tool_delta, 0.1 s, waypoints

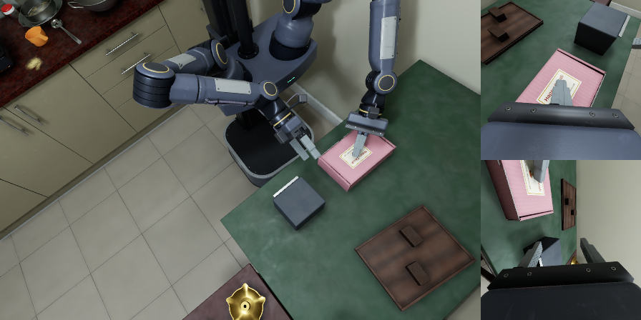R 69 782 368, 54 48 -69, 29 -88 -38, 77. L 220 860 401, -29 69 -67, -91 3 42, 0. Base. Camera 931, -16 89 42, 98 18 0

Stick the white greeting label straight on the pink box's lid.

R499500499 L510507509499500501500 B500500500
